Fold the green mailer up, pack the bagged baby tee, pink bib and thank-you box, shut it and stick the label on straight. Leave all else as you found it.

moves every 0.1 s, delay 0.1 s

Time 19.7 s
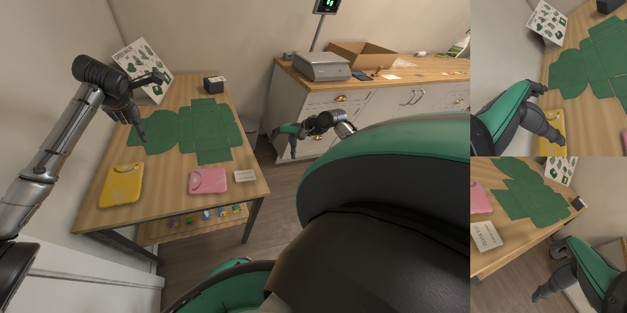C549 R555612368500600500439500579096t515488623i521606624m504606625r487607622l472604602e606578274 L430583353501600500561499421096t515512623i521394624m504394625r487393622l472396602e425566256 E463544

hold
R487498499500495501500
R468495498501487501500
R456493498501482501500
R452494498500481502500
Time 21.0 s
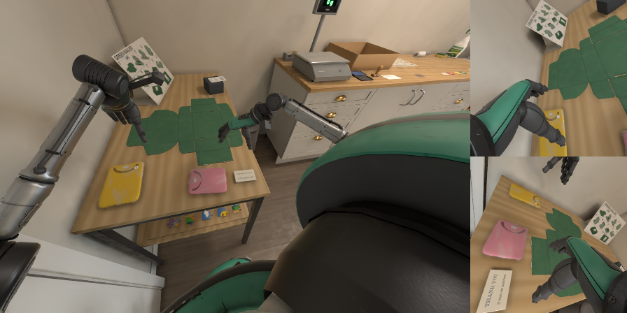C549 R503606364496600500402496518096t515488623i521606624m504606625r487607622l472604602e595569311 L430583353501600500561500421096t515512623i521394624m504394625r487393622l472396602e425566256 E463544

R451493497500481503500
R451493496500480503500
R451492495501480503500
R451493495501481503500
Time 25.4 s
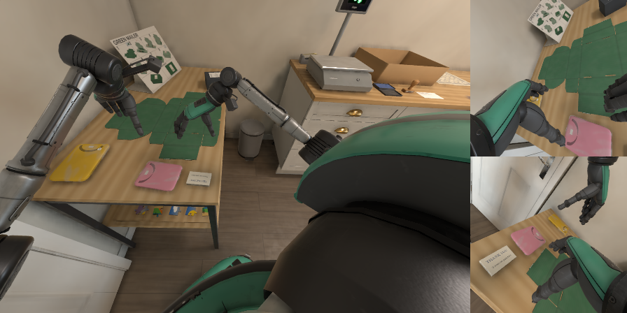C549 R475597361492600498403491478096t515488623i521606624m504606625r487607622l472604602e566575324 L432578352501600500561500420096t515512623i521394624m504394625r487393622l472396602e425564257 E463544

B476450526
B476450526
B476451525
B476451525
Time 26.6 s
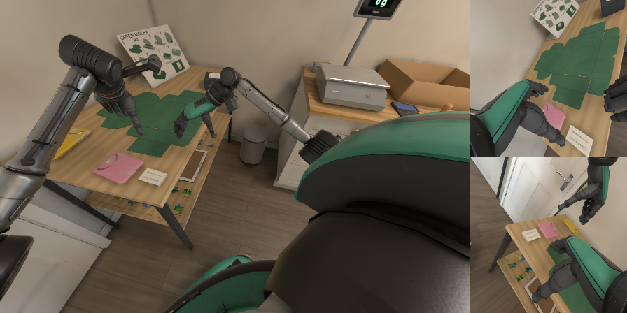C549 R475597361491600498403491478096t515488623i521606624m504606625r487607622l472604602e566575324 L431578352501600500561500420096t515512623i521394624m504394625r487393622l472396602e424564257 E463544

B482465518
B483467517
B485470516
B487473514
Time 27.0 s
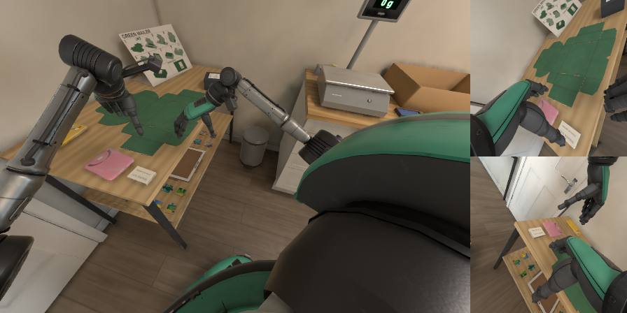C549 R475597361491600498403491478096t515488623i521606624m504606625r487607622l472604602e566575324 L431578352501600500561500420096t515512623i521394624m504394625r487393622l472396602e424564257 E463544

B488475513
B489478511
B490481510
B492485508
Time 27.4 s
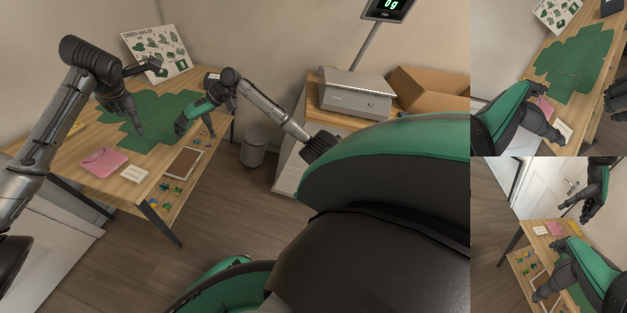C549 R475597361491600498403491478096t515488623i521606624m504606625r487607622l472604602e566575324 L431578351501600500561499420096t515512623i521394624m504394625r487393622l472396602e425564256 E463544

B494488506
B495491504
B497494503
hold
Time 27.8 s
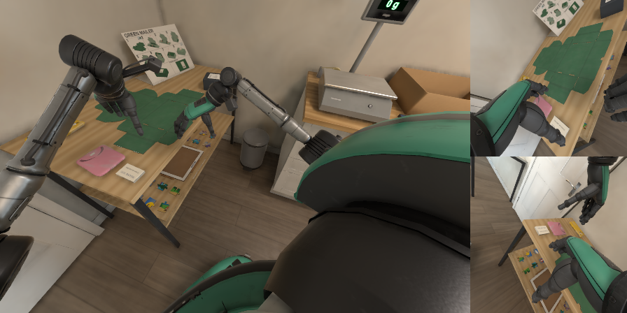C549 R475597361491600498403491478096t515488623i521606624m504606625r487607622l472604602e566575324 L431578351501600500561500420096t515512623i521394624m504394625r487393622l472396602e425564256 E463544

B501497502
B504493504
B508487507
B512482510
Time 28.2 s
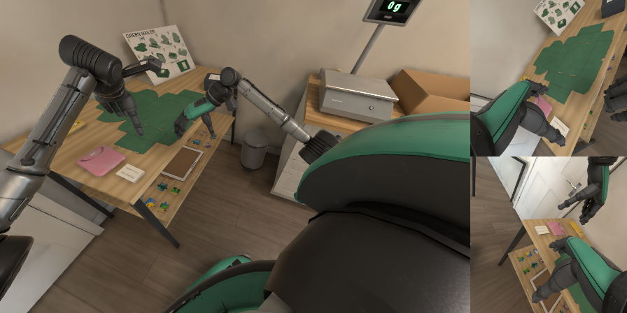C549 R475596361492600498403491478096t515488623i521606624m504606625r487607622l472604602e566575325 L432578352501600500561500420096t515512623i521394624m504394625r487393622l472396602e425564257 E463544

B515477513
B519471516
B522466519
B524462521
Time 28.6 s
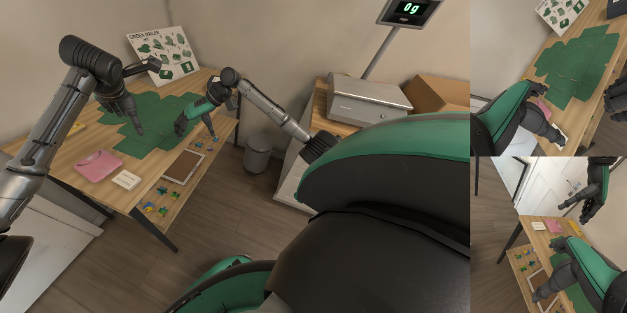C549 R475596361492600498403491478096t515488623i521606624m504606625r487607622l472604602e566575325 L432578352501600500561500420096t515512623i521394624m504394625r487393622l472396602e425564257 E463544

B527458524
B530454526
B533450528
B535447530
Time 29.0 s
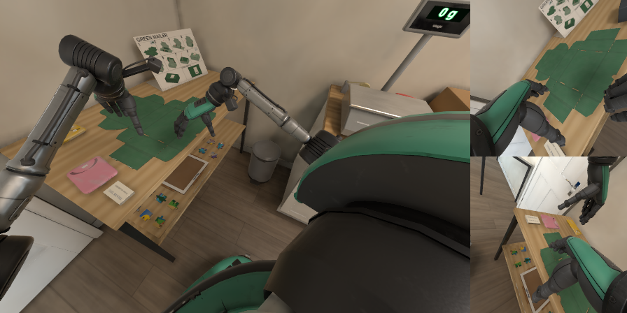C549 R475596361492600498403491478096t515488623i521606624m504606625r487607622l472604602e566575325 L432578352501600500561500420096t515512623i521394624m504394625r487393622l472396602e425564257 E463544

B537445531
B538443532
B539441533
B540439534
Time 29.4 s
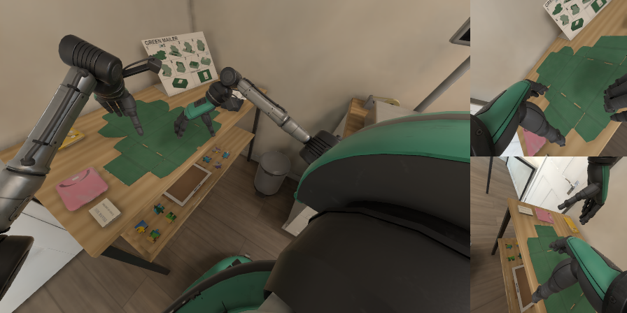C549 R475597361492600498403491478096t515488623i521606624m504606625r487607622l472604602e566575325 L431578352501600500561500420096t515512623i521394624m504394625r487393622l472396602e425564257 E463544

B540438535
B540438535
B540439534
B540440534
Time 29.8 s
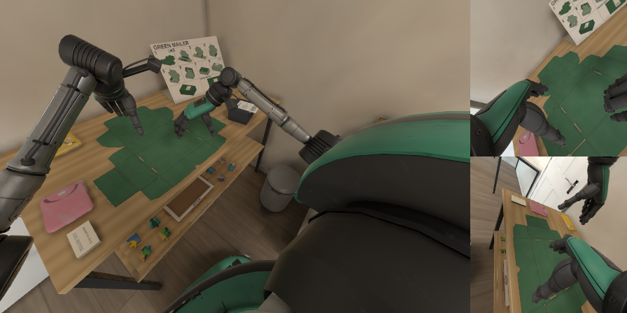C549 R475597361491600498403491478096t515488623i521606624m504606625r487607622l472604602e566575324 L431578351501600500561500420096t515512623i521394624m504394625r487393622l472396602e425564256 E463544

B539441534
B538443532
B537445531
B535448530
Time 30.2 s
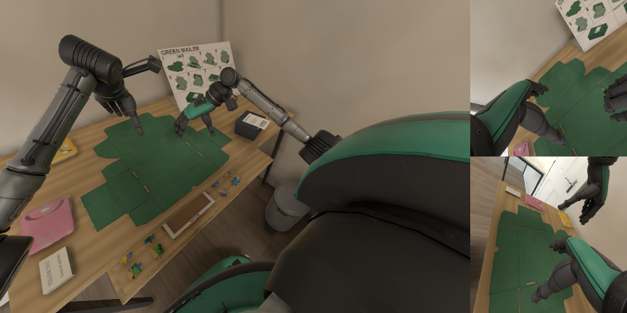C549 R475597361491600498403491478096t515488623i521606624m504606625r487607622l472604602e566575324 L431578351501600500561499420096t515512623i521394624m504394625r487393622l472396602e425564256 E463544

B532451528
B529454525
B527458523
B524462521
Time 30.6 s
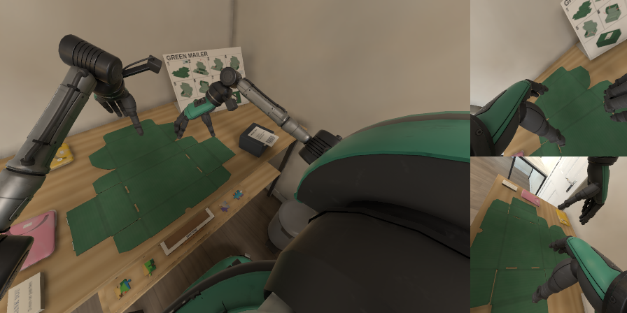C549 R475597361491600498403491478096t515488623i521606624m504606625r487607622l472604602e566575324 L431578351501600500561499420096t515512623i521394624m504394625r487393622l472396602e425564256 E463544

B521467518
B518472516
B515477513
B511482510
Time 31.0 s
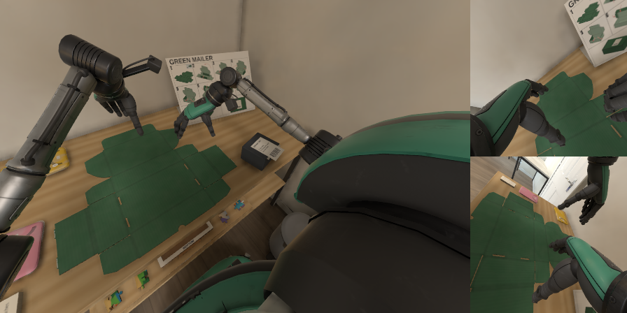C549 R475597361492600498403491478096t515488623i521606624m504606625r487607622l472604602e566575324 L432578351501600500561499420096t515512623i521394624m504394625r487393622l472396602e425564256 E463544

B507488507
B504494503
hold
hold
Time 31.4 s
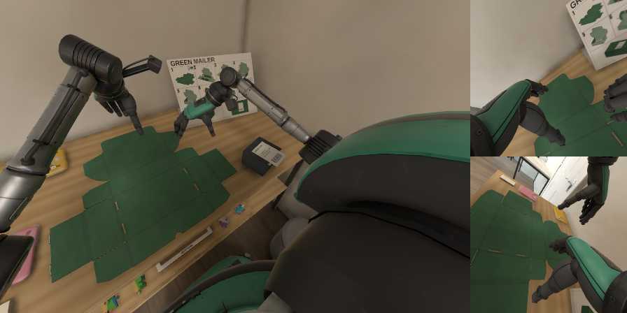C549 R475597361491600498403491478096t515488623i521606624m504606625r487607622l472604602e566575324 L431578351501600500561499420096t515512623i521394624m504394625r487393622l472396602e425564256 E463544

hold
hold
hold
E508500
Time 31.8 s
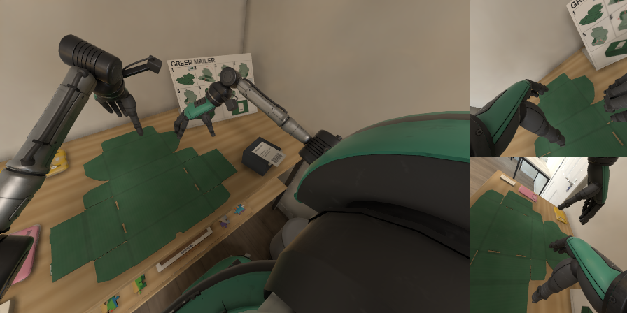C549 R475597361492600498403491478096t515488623i521606624m504606625r487607622l472604602e566575324 L432578351501600500561499420096t515512623i521394624m504394625r487393622l472396602e425564256 E463544

E532501
E565501
E596502
E613502
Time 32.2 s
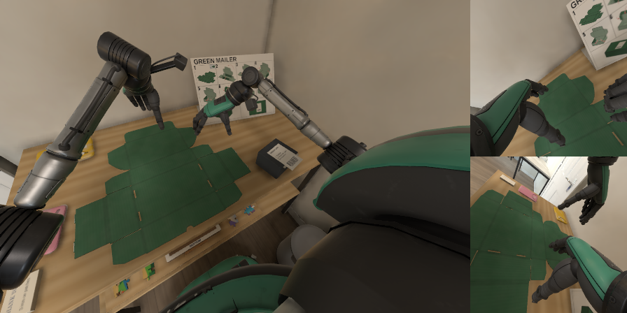C550 R503596364491600500400491499096t515488623i521606624m504606625r487607622l472604602e584575309 L459578364501600500542499409096t515512623i521394624m504394625r487393622l472396602e432564273 E475545

E610502
E589501
E555501
hold
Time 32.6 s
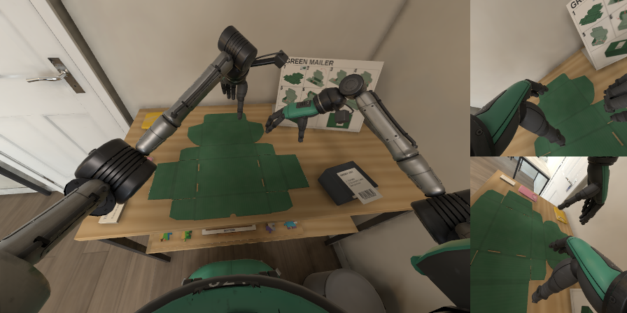C551 R555596353492600503408491539096t515488623i521606624m504606625r487607622l472604602e608574270 L514577371500600499502499400096t515512623i521394624m504394625r487393622l472396602e453564298 E499545

hold
hold
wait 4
Li499500500m500508500r500503501
Li497500500m500530494r500525500l501510505
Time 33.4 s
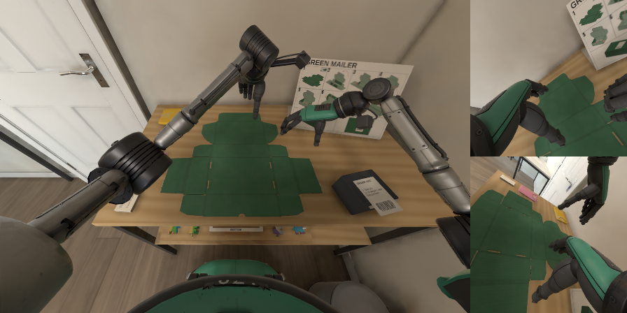C551 R559596351492600503410491542096t515488623i521606624m504606625r487607622l472604602e609574267 L519577371500600499499499400096t515512623i521394624m504394625r487393622l472396602e456563300 E501545

Li495500500m501552474r501555484l504540505
Li495500500m502549454r502557458l507562483
Lm502527459r502535448l506549456
Lm501508477r501511468l503521457
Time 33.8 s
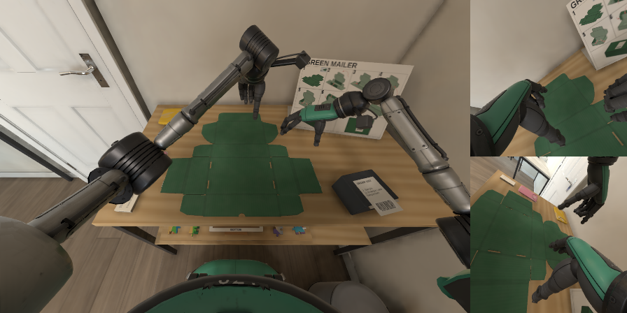C551 R559596351492600503410491542096t515488623i521606624m504606625r487607622l472604602e609574267 L519577371500600499499499400073t515512623i516395624m505453588r489456591l478453596e456563300 E501545

Ll500501479
Lr501500498l500500495
Lr501500498l500500498
Rm500499500 Lr500500498
Ri498500500m500488501r500494501l500499500 Lr500500497l500499497
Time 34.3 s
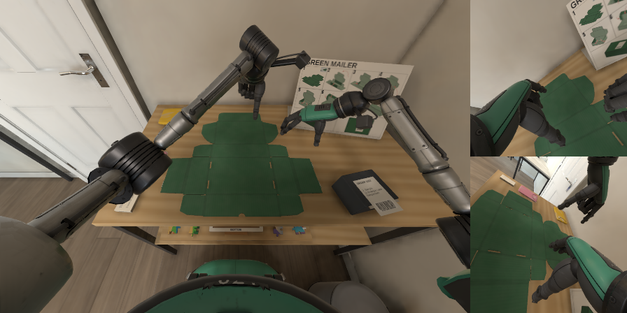C551 R559596351492600503410491542096t515488623i521606624m504606625r487607622l472604602e609574267 L519577371500600499499499400072t515512623i515395624m506456575r490460569l479462562e456563300 E501545

Ri496500500m500457488r500467498l502482507 Ll501500498
Ri495500500m501443464r502439474l505451500 Ll500500498
Rm502459455r502447453l507439474 Ll500500499
Ri498500500m502483468r504473453l505459452
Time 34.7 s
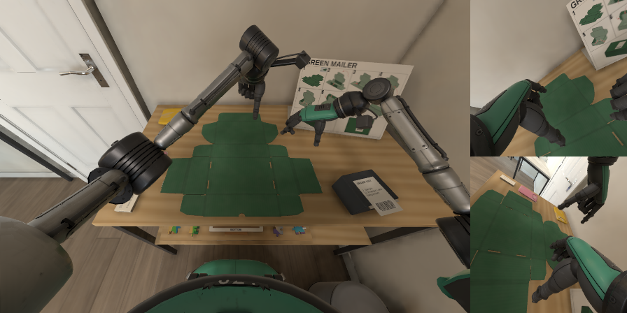C551 R559596351492600503410491542076t515488623i517605624m505552600r487553606l474565607e609574267 L519577371500600499499499400072t515512623i515395624m506456575r490460567l479461560e456563300 E501545

Rm501496487r501494475l503487463
Rm500498493l500500483
Rr500500495l501501495
Rm500500497
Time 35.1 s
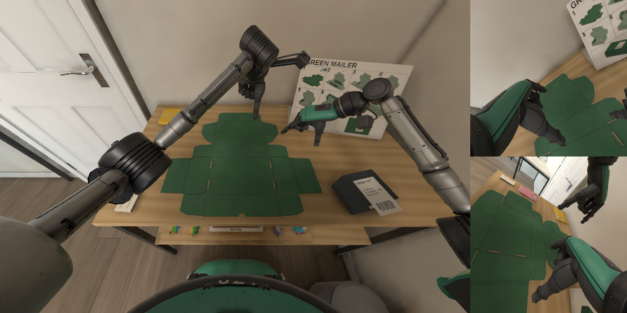C551 R559596351492600503410491542072t515488623i515606624m506544576r490539570l478538562e609574267 L519577371500600499499499400072t515512623i515395624m506456575r490460567l479461560e456563300 E501545

R500500500t500502501i500498501 L499500500500501500500t500498501i500508502
R499503502t500507502i500493502l500500499 L491506500500505500500t500493502i500513502
R498507504500499500500t500512501i500488501 L481514499501511499500t500488501i500516497
R497510506t500513500i500489500 L476518499501514499500t500487501i500512493
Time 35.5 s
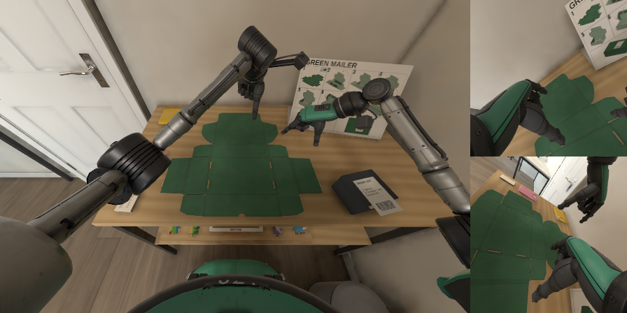C551 R559597352492600503410491542065t515492624i515599626m506544574r490540567l479539560e608575267 L516579371500600500494500400062t515508624i515406626m506456575r490460567l479461560e450567299 E501545

R496510506500499500500t500509500i500492498 L475518499501515499500i500510486
R497510506500499500500i499491489 L476517499501515500500i500507488
R498510506500499500500t500502497i500488483 L476517499501514500500t500499497
R498509506500499500500t500506492i501492485 L476518499501514499500t500495492i501502496
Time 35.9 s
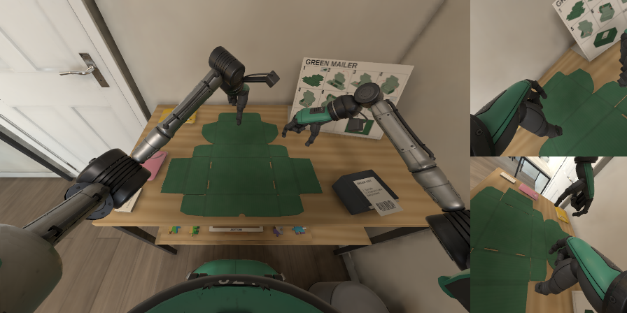C551 R558602355492600503409491540045t515503625i515583619m506544574r490540566l479539559e606576269 L506587370501600502472502404043t515496625i515420611m506456575r490460567l479461560e438573294 E501545

R498509505t501511483 L475518498500515499500t500490484
R498509506501499500500t501511488i500500501 L475517498500515499500t501488491i500502500m500500499r500500499
R498510506t500508500i501492498m500500498r500501498l500500499 L476518498501514499500t500491502i501509497m500500497r500500498l500500498
R498510506500499500500t499498500i500500499m501500500r500501500l500500501 L476518498501514499500t499503501i500500499m500501500r500499500l501500500
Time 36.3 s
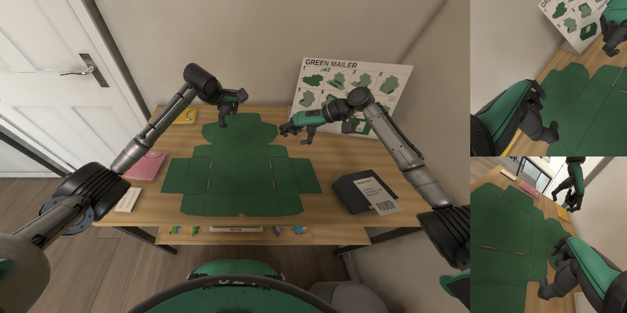C551 R557606357492600503408491539030t516516610i516578609m506544574r490540566l479539559e603577271 L496595370503600502452503413030t516484613i516423609m506456574r490460566l479461559e427577289 E501545

R498510505500499500500t499501497i500498498m500499500r500501500l501500500 L475518497501515499500t500500494i500499499m500500501l500500501
R497509506t500499493i499504500m500500501r500500501l500500501 L474517498501515499500t500500491i499495501r500500501l500500501
R498509506500499500500 L475518498500514499500t500499494
R498509506500498500500 L475517497500514499500
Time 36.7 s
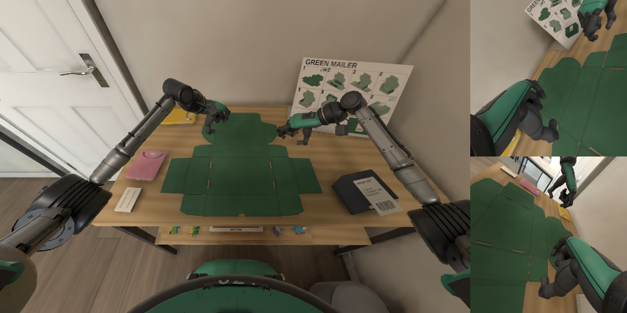C551 R556610360492600503408491538028t516517608i516576607m506543574r490541566l479539560e601578273 L485603369505600503434505425029t516484608i516423607m506456574r490460566l479461560e419579284 E501545

R497510506 L475518497501514500500
R497510505 L475518497501515500500
R498510505500499500500 L474518496501515499500
R498509506 L474518496501514499500
